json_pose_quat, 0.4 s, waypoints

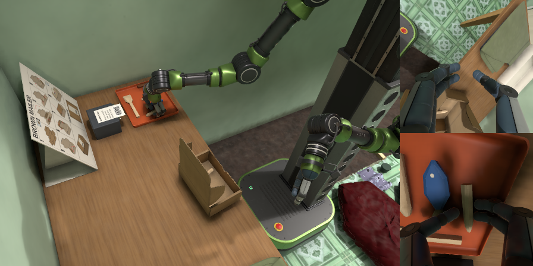R 598 -437 5, 0 2 -100, -27 96 2, 23, tips 0 -20 129, 12 21 130, -12 18 130. L 386 256 176, 32 27 -91, 69 58 42, 23, tips 0 21 146, 12 -20 147, -12 -20 147. Base. Camera 915 514 1019, -33 -56 -76, -88 46 5
{"right": {"position": [0.598, -0.437, 0.005], "rotation": [0.000, 0.136, -0.991, -0.009], "gripper": 0.023, "thumb": [0.000, -0.020, 0.129], "index": [0.012, 0.021, 0.130], "middle": [-0.012, 0.018, 0.130]}, "left": {"position": [0.386, 0.256, 0.176], "rotation": [0.092, 0.412, 0.885, 0.196], "gripper": 0.023, "thumb": [0.000, 0.021, 0.146], "index": [0.012, -0.020, 0.147], "middle": [-0.012, -0.020, 0.147]}, "base": [0.000, 0.000, 0.000]}

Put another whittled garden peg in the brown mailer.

{"right": {"position": [0.599, -0.438, 0.011], "rotation": [0.002, 0.136, -0.991, -0.004], "gripper": 0.025, "thumb": [0.000, -0.021, 0.130], "middle": [-0.012, 0.019, 0.131]}, "left": {"position": [0.386, 0.256, 0.177], "thumb": [0.000, 0.020, 0.146]}}
